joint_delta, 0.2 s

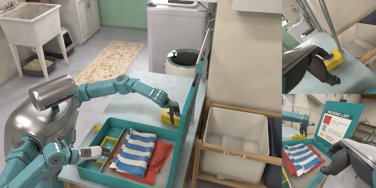R joints 129 71 -69 115 106 -61 35, 549 -211 1023, 10 49 -86, 90 33 29, 49, tips 15 15 124, 21 79 125, 4 79 125. L joints 129 19 -98 51 67 -102 118, 756 279 899, 25 -6 -97, -5 -100 5, 80, tips 15 0 124, 21 -94 126, 4 -95 126. Torso joints 69. Base. Camera 989 -889 1893, -28 77 -57, 95 32 -4

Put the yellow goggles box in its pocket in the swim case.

R500500500500500500500501t500500500i500500500m500500500 L504525500526495500493500t500500500i500500500m500501499 B500500500
